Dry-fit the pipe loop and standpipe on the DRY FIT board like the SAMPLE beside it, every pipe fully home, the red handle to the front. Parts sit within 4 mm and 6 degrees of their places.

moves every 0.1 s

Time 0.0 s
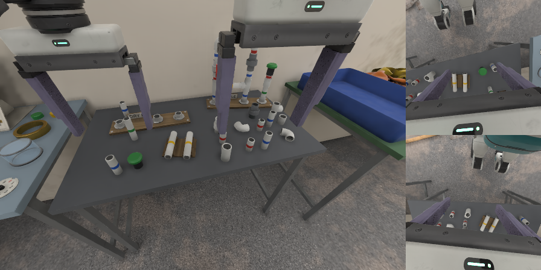C542 R524548300500600500401500486128e595493277 L453557309500600500401500486128e395503263 E491542

hold
R500498500 L500498500
R500493500e500493500 L500493500e500493500
R500485500e500484500 L500485500e500485500
R500479500e500479500 L500479500e500479500
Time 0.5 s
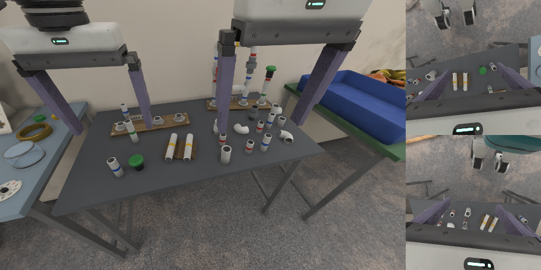C542 R524547300500600500401500486128e595494277 L453556309500600500401500486128e395504263 E491542

R500475500e499478500 L500475500e501478500
R500476500e499479500 L500476500e501478500
R500478500e500479500 L500478500e501479500
R500480500e500479500 L500480500e500479500
R500479500e500479500 L500479500e500479500
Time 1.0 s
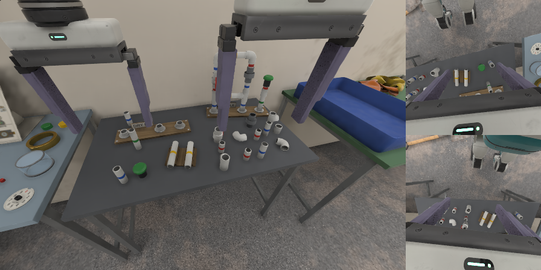C542 R524546300500600500401500486128e594494277 L453555309500600500401500486128e396503263 E491542

R500480500e500480500 L500480500e500480500
R500481500e500480500 L500481500e500480500
R500481500e500480500 L500481500e500480500
R500480500e500480500 L500480500e500480500
R500482500e500481501 L500482500e499481500
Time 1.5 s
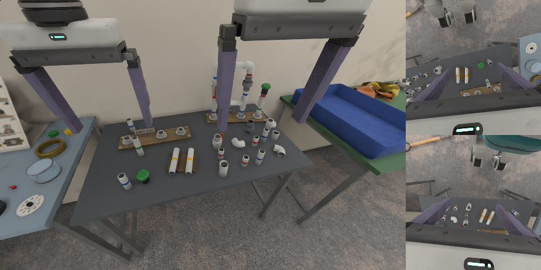C542 R524546300500600500401500486128e594494277 L453555309500600500401500486128e396503263 E491542

R500488500e501483501 L500488500e498483500
R500495500 L500495500
L500499500
hold
hold
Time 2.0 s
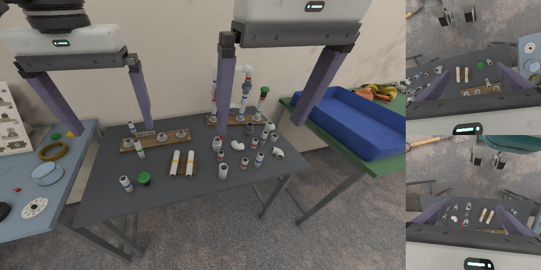C542 R524548300500600500401500486128e595493277 L453557309500600500401500486128e395502263 E491542

hold
hold
B500500491
B500500475
B500500458
R502500500 L502500500 B500500446
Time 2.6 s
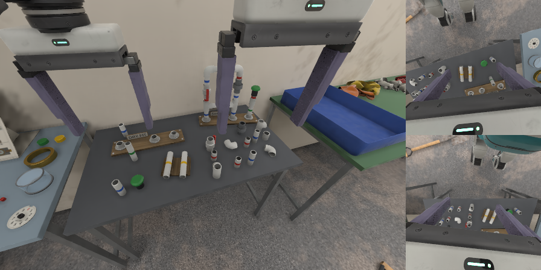C542 R524548300500600500401500486128e595493277 L453557309500600500401500486128e396502263 E491542

B500500439
B500500439
B500500445
B500500457
B500500473
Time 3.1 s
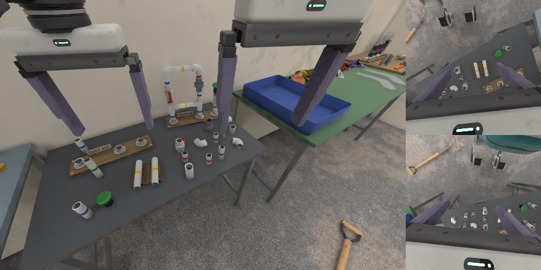C542 R524548300500600500401500486128e595493277 L454557309500600500401500486128e395502263 E491542

B502500491
R498500500 L498500500 B509500500
B522500502
B535500500
B546500499
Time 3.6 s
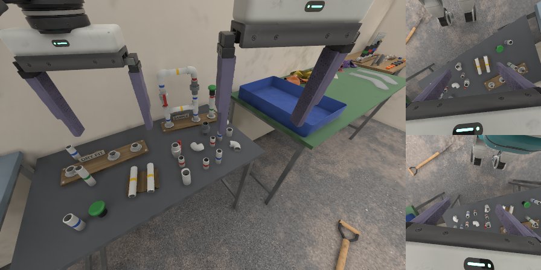C542 R524548300500600500401500486128e595493278 L453557309500600500401500486128e395503263 E491542

B554500499
B559500500
B560500500
B558500500
B552500499
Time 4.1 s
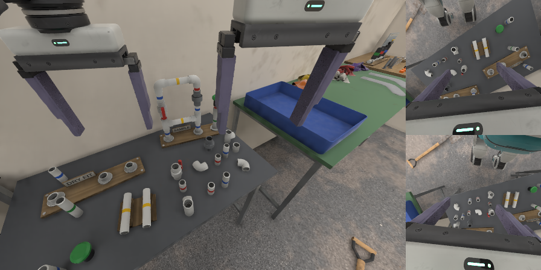C542 R524548300500600500401500486128e595493277 L453557309500600500401500486128e395502263 E491542

B544500499
B533500500
B520500500
B507500502
B499500510
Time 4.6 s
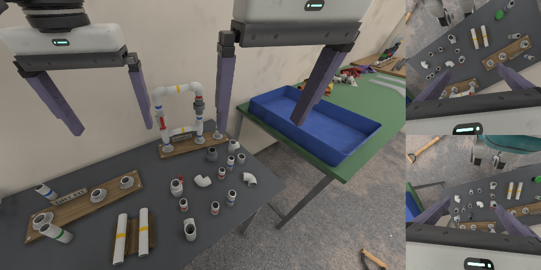C543 R524548300500600499401500486128e595493277 L453557309500600500401500486128e395502262 E491542

B498500525
B500500541
L498500501 B501500554
R499500501 B501500562
B500500567
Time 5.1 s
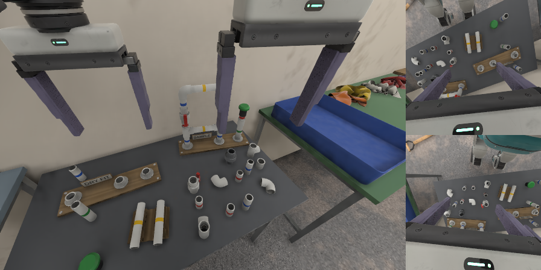C542 R524548300500600500401500486128e594493277 L453557309500600500401500486128e395502263 E491542

L500500499 B500500567
R499500500 B500500561
B500500551
R501500500 B500500539
B500500524
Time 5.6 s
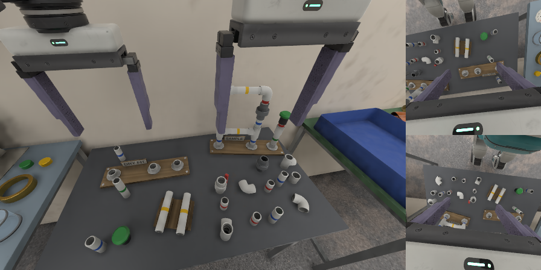C542 R524548300500600500401500486128e594493277 L453557309500600500401500486128e395503263 E491542

L501500501
R501500500 L502500501
hold
hold
hold
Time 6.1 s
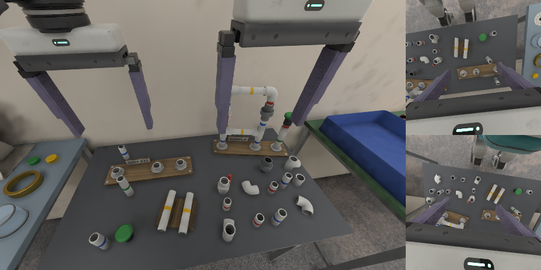C542 R524548300500600500401500486128e594493277 L454557309500600500401500486128e395502263 E491542

E502504
E510520
E521540
E527550
E522540
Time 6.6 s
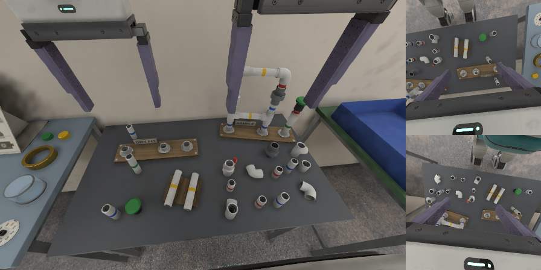C550 R529545299500600500400500493128e598490271 L459554313500600500400500493128e398499271 E495550

hold
hold
hold
hold
hold
hold
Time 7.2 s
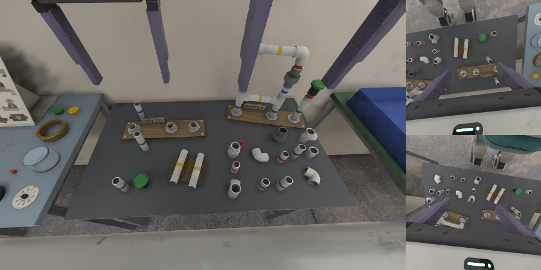C554 R532543298500600500400500497128e600488268 L463552315500600500400500498128e400498276 E498554

R506510499497501500460 L495508507502499500460
R512522498495503500460 L490517516503499500460
R517532498493504500460 L485525524504499500460
R521538498490505500500e516520504 L482529528506498500500
R523542497489506500460e517522503 L480532530507497501500
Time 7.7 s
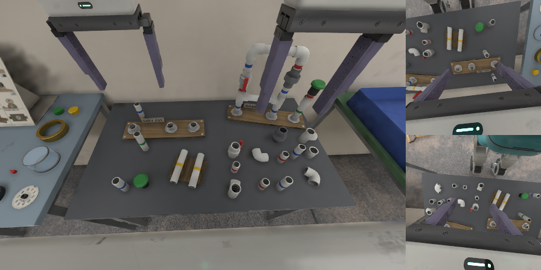C554 R540558297499599487400500504088e606495269 L456564326500600508400500495128e396503277 E498554

R524543496489506500460e518524502 L479533532507497501500
R524543496490506501460e517526502 L479534533508498501500
R524543497490506501460e516526501 L479534532508498501460
R524543497489505501464e514525501 L479534532507497501460
R524543497489505501500e512525501 L479533533507497501475
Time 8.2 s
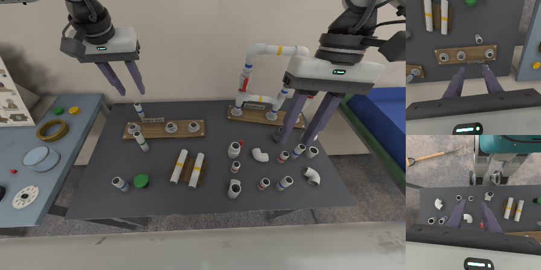C554 R554583295494594466401499515042e615510270 L444583345498598520401500489042e392513279 E498554

R524543497490506501500e511524500 L478533533508498501500
R524543497490506501500e509523500 L478533532508498501500
R523543497490506502500e507523501 L479533531507498501500
R522543497490506502500e507527501 L479533532507497501500
R520543496490505502500e505530503 L479534532508497501500
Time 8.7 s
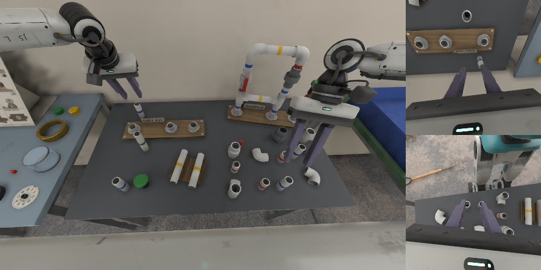C554 R566607293486585449404500527042e620524271 L433601363495594533401500485042e391522282 E498554

R517541495491505502500 L479534532508498501500
R512536494493504502500 L480534530507498501500
R507529495495503502500 L483534528507497501500
R503517497 L488531522506498501500
L492526515504499501500
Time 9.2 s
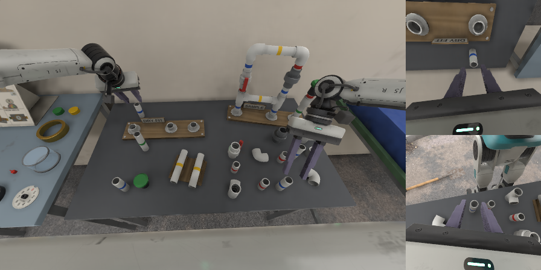C554 R571622290480578441405500532042e620535273 L424620377491590543402500481042e394534286 E498554

L496514508503499500500
L499504503
hold
hold
R497511496 L500512503
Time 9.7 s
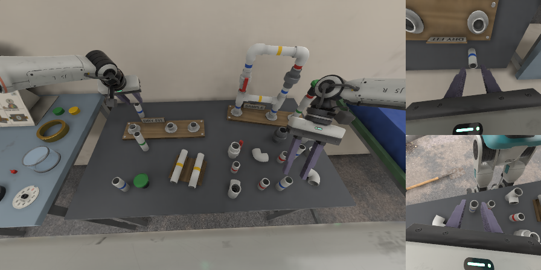C554 R571622290480579442405500532042e620535273 L423623379491589545402500480042e395536287 E498554

R494524492 L499524507
R494530490 L499530508
R495529491 L499529508
R497524492 L499524506
R498517494 L499517504
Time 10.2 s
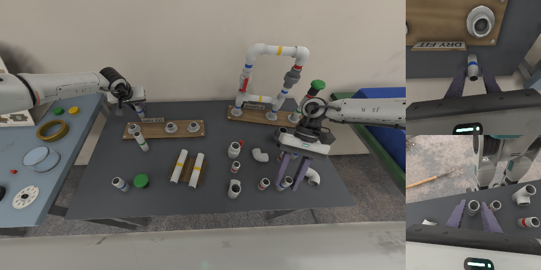C554 R568637285480579441405500532042e618541275 L422638382491589545402500480042e401545290 E498554

R499509497e502507497 L500508502
hold
L500500499
hold
R500500500500500500460 L500500500500500500460
R500500500500500500460 L500500500500500500460
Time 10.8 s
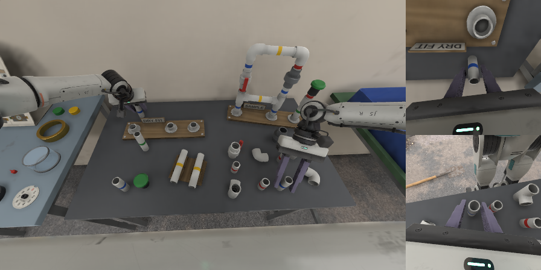C554 R568638285480579442405500532042e619543274 L422639383491589545402500480042e402547290 E498554

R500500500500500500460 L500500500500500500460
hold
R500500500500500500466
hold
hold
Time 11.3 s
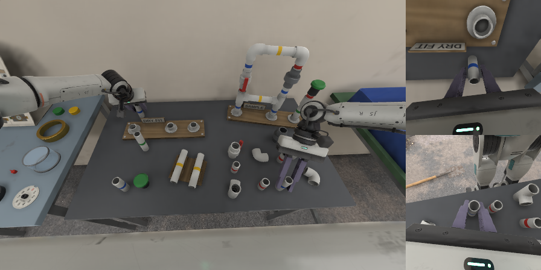C554 R568638285480579442405500532026e619543274 L422639383491589545402500480030e402547290 E498554

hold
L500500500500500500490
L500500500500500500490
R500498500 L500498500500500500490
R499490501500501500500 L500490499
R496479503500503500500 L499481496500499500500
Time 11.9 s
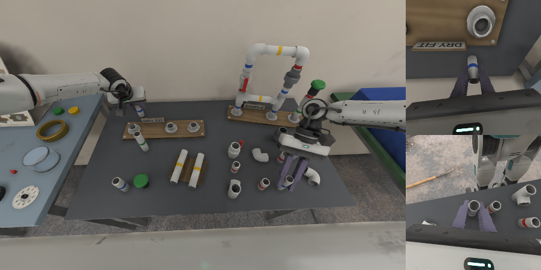C554 R568635285479579442406500533026e619542273 L422636382491589545402500480026e401546290 E498554

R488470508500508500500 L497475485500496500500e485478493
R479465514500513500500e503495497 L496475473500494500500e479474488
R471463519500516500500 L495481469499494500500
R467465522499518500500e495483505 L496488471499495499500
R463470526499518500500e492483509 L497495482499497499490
